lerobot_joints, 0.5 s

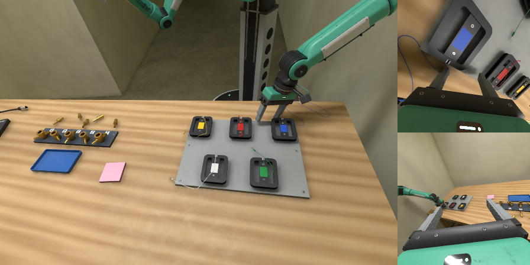R joints 25 29 8 114 -85 77 -26, 574 -231 405, 40 90 -16, 90 -42 -15, 110. L joints 50 80 -84 107 -111 42 -84, 480 463 30, 28 -14 -95, 85 -43 31, 73. Torso joints 717. Camera 1005 723 586, -40 -55 -74, -71 70 -13
{"right_j1.pos": 25.0, "right_j2.pos": 28.5, "right_j3.pos": 7.6, "right_j4.pos": 114.0, "right_j5.pos": -85.3, "right_j6.pos": 77.3, "right_j7.pos": -26.2, "right_grip.pos": 100, "left_j1.pos": 49.8, "left_j2.pos": 79.9, "left_j3.pos": -84.4, "left_j4.pos": 106.8, "left_j5.pos": -110.7, "left_j6.pos": 42.0, "left_j7.pos": -83.8, "left_grip.pos": 66, "t1.pos": 717.1}

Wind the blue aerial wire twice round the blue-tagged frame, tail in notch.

{"right_j1.pos": 25.0, "right_j2.pos": 28.5, "right_j3.pos": 7.6, "right_j4.pos": 114.0, "right_j5.pos": -85.3, "right_j6.pos": 77.3, "right_j7.pos": -26.2, "right_grip.pos": 100, "left_j1.pos": 50.3, "left_j2.pos": 78.9, "left_j3.pos": -84.7, "left_j4.pos": 105.6, "left_j5.pos": -101.6, "left_j6.pos": 45.0, "left_j7.pos": -110.5, "left_grip.pos": 44, "t1.pos": 717.1}
